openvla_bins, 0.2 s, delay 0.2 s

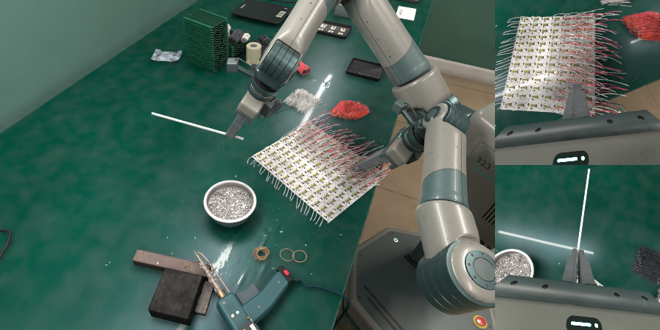R -41 -88 917, -42 50 76, 36 -68 64, 4. L 325 1 953, -39 35 85, 65 -56 52, 0. Camera 1575, 1 -68 -73

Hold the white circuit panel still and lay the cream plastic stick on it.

157 137 120 127 148 150 0 128 128 128 128 128 128 0
